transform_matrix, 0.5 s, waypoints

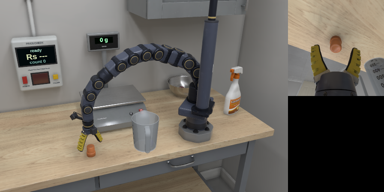R 361 360 56, -1 -1 -100, -34 -94 1, 70. Camera -245 1134 721, 38 -82 -42, -91 -42 1
matrix: 0.939 -0.344 -0.007 0.361 -0.344 -0.939 -0.008 0.360 -0.004 0.010 -1.000 0.056; gripper: 0.070

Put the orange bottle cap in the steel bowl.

matrix: 0.939 -0.343 -0.004 0.361 -0.343 -0.939 -0.006 0.360 -0.002 0.007 -1.000 0.032; gripper: 0.068
